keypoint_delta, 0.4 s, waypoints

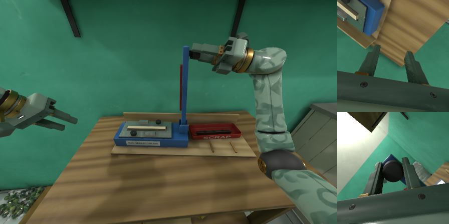R 82 41 389, -97 -14 18, 7 58 81, 33. L -355 254 301, 30 84 45, -89 41 -17, 45. Base. Head 1 34. Camera 435, 0 56 83, 100 0 0

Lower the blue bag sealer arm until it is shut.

R408485496500570536502530483 L500500500 B500500500
